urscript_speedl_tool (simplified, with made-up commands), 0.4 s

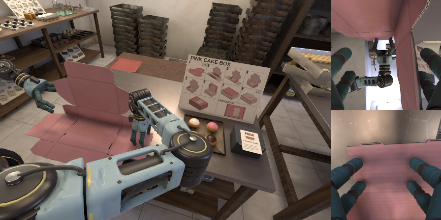R -62 580 464, 0 100 0, -24 0 -97, 60, tips 19 -38 131, 19 38 131, -19 39 131, -19 -38 131. L -425 460 550, 85 50 -17, 21 -4 98, 90, tips 19 53 131, 19 -53 131, -19 -53 131, -19 53 131. Base. Camera 1447, 5 66 75, 100 -8 0

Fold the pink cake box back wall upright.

right: speedl(in_tool([0.000, 0.000, 0.000, 0.00, 0.00, 0.00]), a=5)
right: rq_move(124)
right: set_thumb([0.000, 0.000, 0.000])
right: set_index([0.000, 0.000, 0.000])
right: set_middle([0.000, -0.003, 0.001])
right: set_ring([0.000, 0.000, 0.000])
left: speedl(in_tool([0.047, -0.048, 0.008, 0.07, 0.23, 0.64]), a=5)
left: rq_move(50)
left: set_thumb([0.000, 0.000, 0.000])
left: set_index([0.000, 0.000, 0.000])
left: set_middle([0.000, 0.000, 0.000])
left: set_ring([0.000, 0.000, 0.000])
set_base([0.000, 0.000, 0.000])
